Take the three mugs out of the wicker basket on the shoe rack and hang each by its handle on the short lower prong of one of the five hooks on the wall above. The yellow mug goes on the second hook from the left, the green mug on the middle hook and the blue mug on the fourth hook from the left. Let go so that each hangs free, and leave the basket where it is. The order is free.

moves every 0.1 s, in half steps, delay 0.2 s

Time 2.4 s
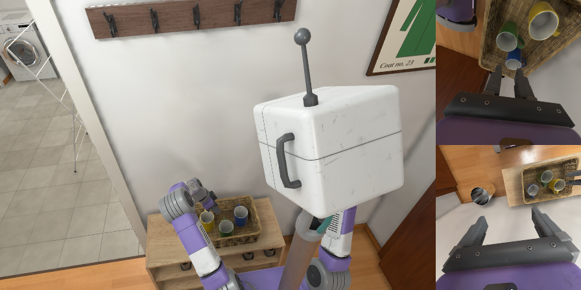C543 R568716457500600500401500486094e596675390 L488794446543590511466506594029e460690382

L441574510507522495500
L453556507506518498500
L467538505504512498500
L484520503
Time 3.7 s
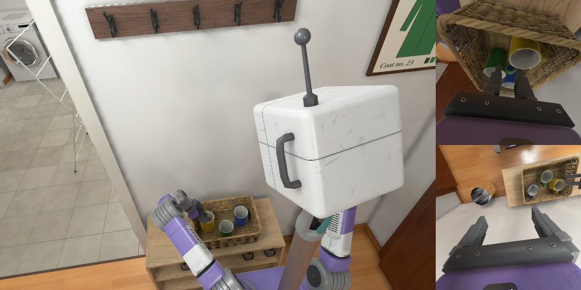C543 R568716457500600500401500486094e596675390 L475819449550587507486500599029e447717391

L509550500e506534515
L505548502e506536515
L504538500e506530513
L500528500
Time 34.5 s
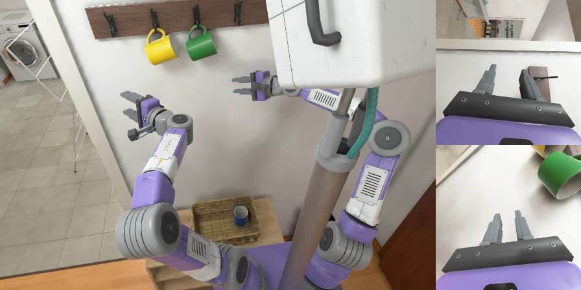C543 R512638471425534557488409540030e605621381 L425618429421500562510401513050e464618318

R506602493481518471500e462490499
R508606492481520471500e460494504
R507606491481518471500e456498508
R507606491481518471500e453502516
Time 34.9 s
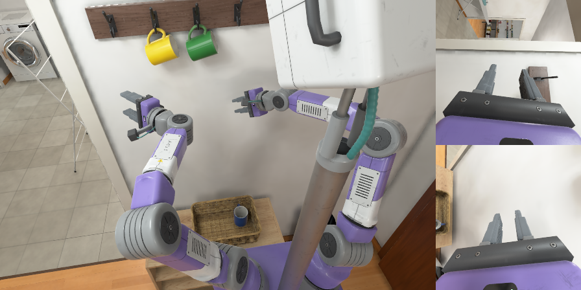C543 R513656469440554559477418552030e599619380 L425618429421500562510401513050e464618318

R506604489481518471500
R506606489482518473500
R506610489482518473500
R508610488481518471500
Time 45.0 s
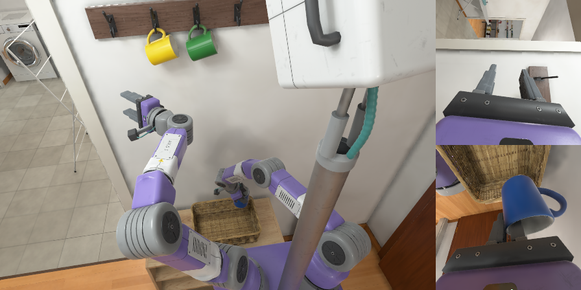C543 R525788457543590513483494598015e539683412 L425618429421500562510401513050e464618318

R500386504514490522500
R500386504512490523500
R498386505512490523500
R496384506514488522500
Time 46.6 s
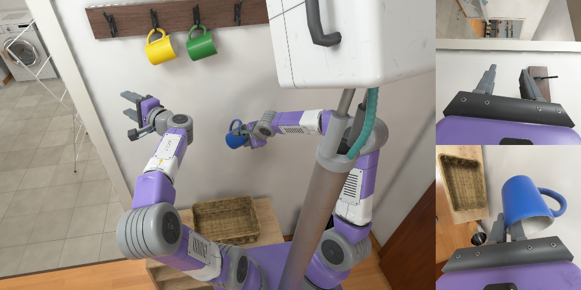C543 R523688461468579552475440576015e593617378 L425618429421500562510401513050e464618318

R498380505515490524500
R497380503515490524500
R499380503515488524500
R499380503515488524500
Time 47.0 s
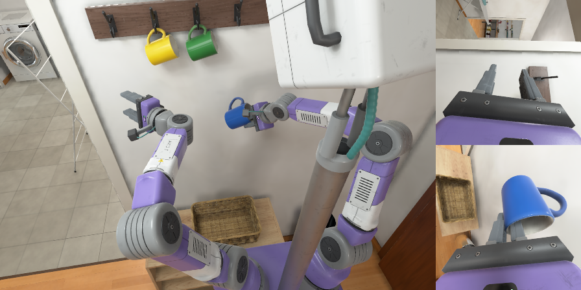C543 R523666461453568556480430568015e599616372 L425618429421500562510401513050e464618318

R499380503512488523500
R498382501512488523500
R498384501515490524500
R501398502513492520500 L500500500
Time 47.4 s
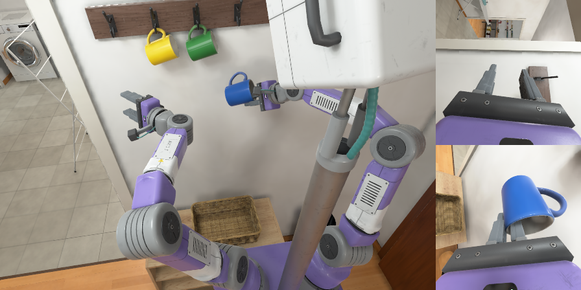C543 R522640462437554557486421560015e603615368 L425618429421500562510401513050e464618318

R500418500510494518500
R498438501508494514500
R500454500507496510500
R501474502
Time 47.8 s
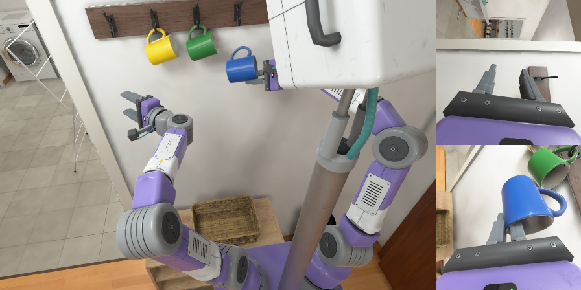C543 R522619462427539556495415552015e604615368 L425618429421500562510401513050e464618318

R500490500
R500498500501500502500
hold
hold
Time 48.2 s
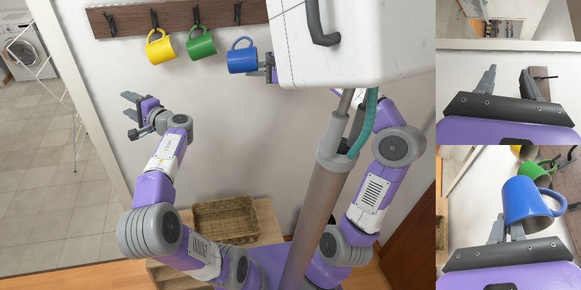C543 R522613462424534556498413550015e604615368 L425618429421500562510401513050e464618318

R499484503
R500470509502502499500
R498456520504502498500
R495446533504502498500e477514552
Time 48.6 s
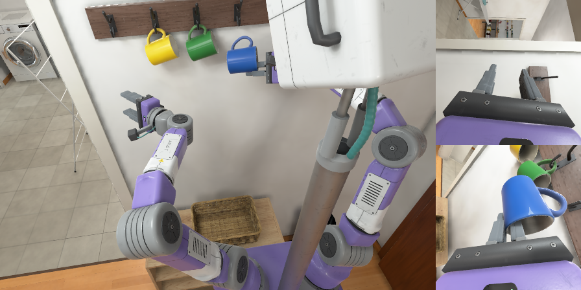C543 R522612463424534556498413550015e603615369 L425618429421500562510401513050e464618318

R495454544
R495468548503502501500
R493482544
R494490537
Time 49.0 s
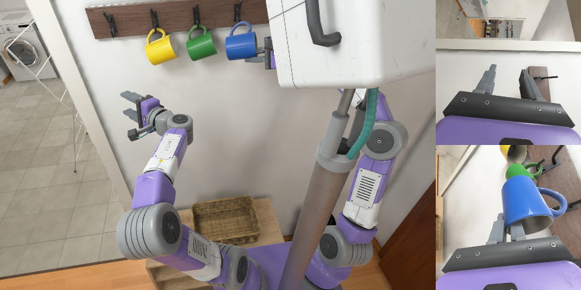C543 R522602469426535557497413549015e598618378 L425618429421500562510401513050e464618318

R496498532
R497502528
R496506526
R497506523
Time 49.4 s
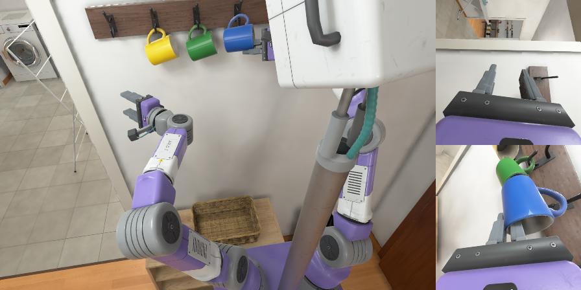C543 R520600477426534558497412548015e592622387 L425618429421500562510401513050e464618318

R496510521
R497512519
R500512520507496501500
R501512522516490502500
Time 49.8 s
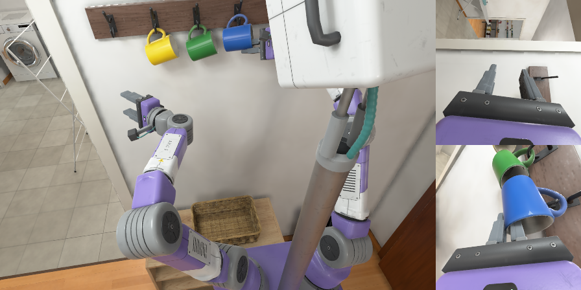C543 R520603483426534558497412548015e588625392 L425618429421500562510401513050e464618318

R501514523520484502500
R503514523525482502500
R505512526529482501500
R503512527530482498500
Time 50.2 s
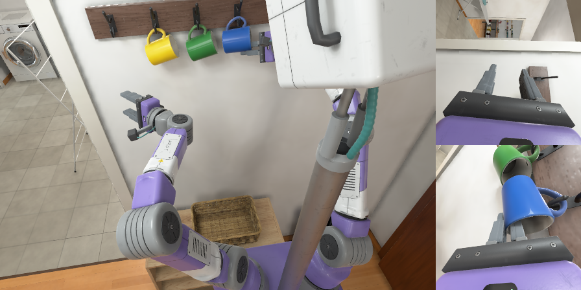C543 R519606487422529555494408539015e590628395 L425618429421500562510401513050e464618318

R502508525528482499500
R502508521523486499500
R501504513514492498500
R502500504504498500500
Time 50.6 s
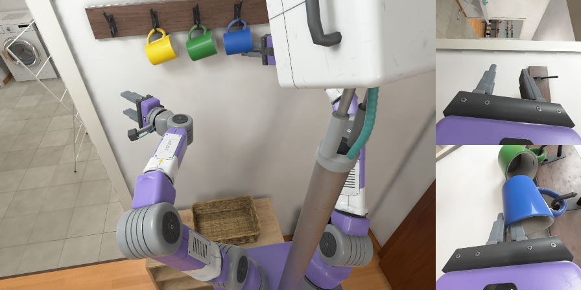C543 R520609493415519549489402518015e592634402 L425618429421500562510401513050e464618318

hold
hold
hold
hold
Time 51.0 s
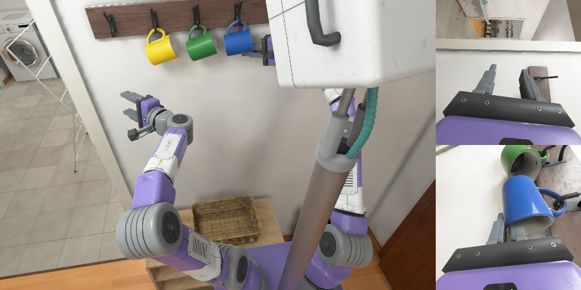C543 R520609494413516547488401512015e592636404 L425618429421500562510401513050e464618318

R500500500500500500536
hold
hold
hold
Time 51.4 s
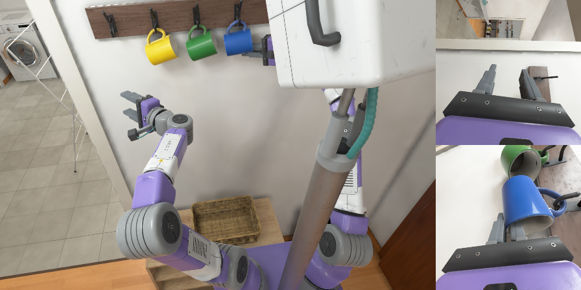C543 R520609494413516547488401512015e592636404 L425618429421500562510401513050e464618318

hold
hold
R507496501
R519492503499500503500
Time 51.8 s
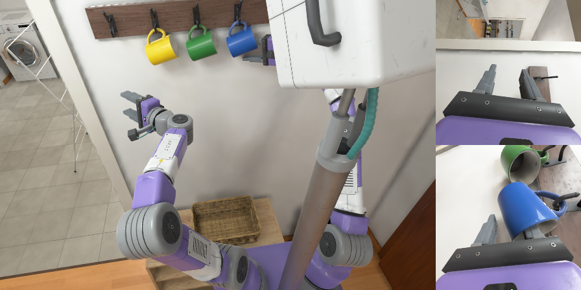C543 R520609494413516547488401512051e592636404 L425618429421500562510401513050e464618318

R536484502498500505500
R556478500499500507500
R569476492500500511500
R572480484499500513500
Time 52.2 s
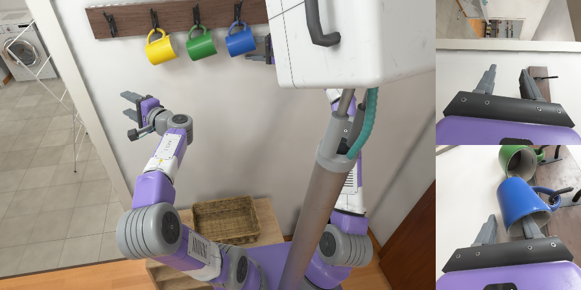C543 R524607494413515547490401512051e592637405 L425618429421500562510401513050e464618318

R565488470498502512500
R556494452498506510500
R547500436500508509500
R539504424500512509500
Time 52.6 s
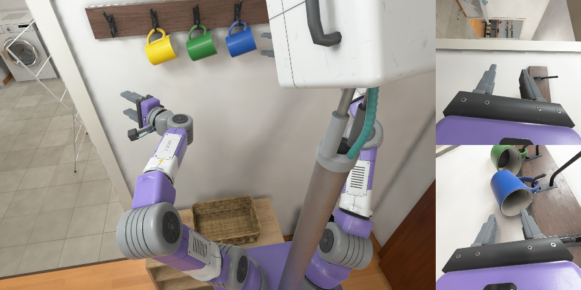C543 R539603491412508548498401513051e605634399 L425618429421500562510401513050e464618318

R532510418499514507500
R520516430499512503500e508450388
R512516451498508501500e483458416
R505510476
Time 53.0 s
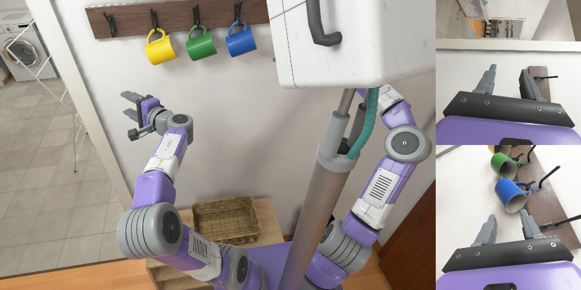C543 R548603476417502555506401513051e620625376 L425618429421500562510401513050e464618318

hold
R503500501500500500500
hold
hold
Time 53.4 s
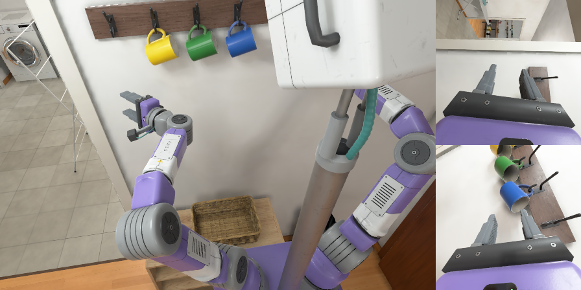C543 R549606469419502558507401514051e618619365 L425618429421500562510401513050e464618318

R497500499
hold
hold
hold
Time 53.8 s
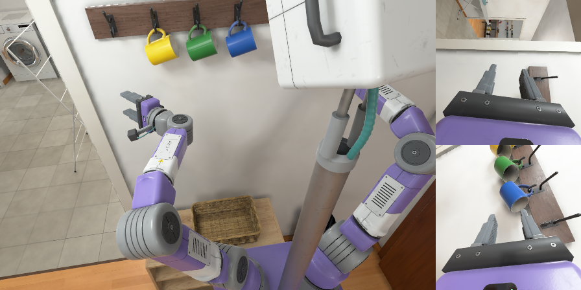C543 R549606469419502558507401513051e617619364 L425618428421500562510401513050e464618318

hold
hold
hold
hold
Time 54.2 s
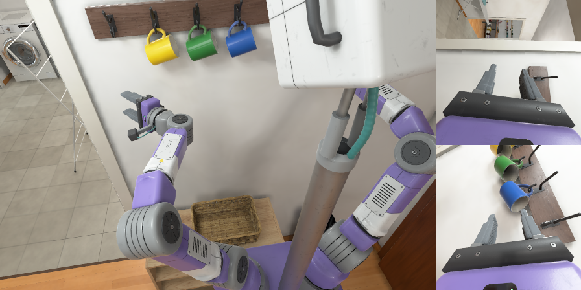C543 R549606469419502558507401514051e617619364 L425618429421500562510401513050e464618318

hold
hold
hold
hold
hold
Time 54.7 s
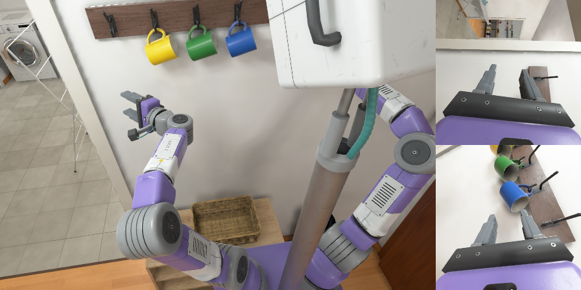C543 R549606469419502558507401514051e617619364 L425618429421500562510401513050e464618318

hold
hold
hold
hold
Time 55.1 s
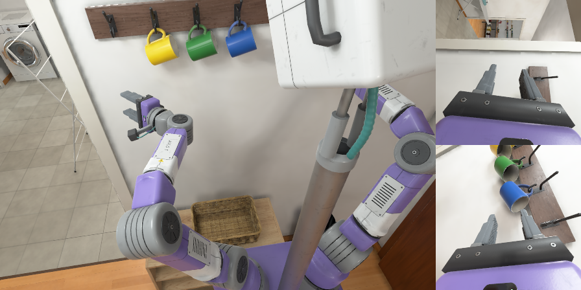C543 R549606469419502558507401514051e617619364 L425618429421500562510401513050e464618318

done
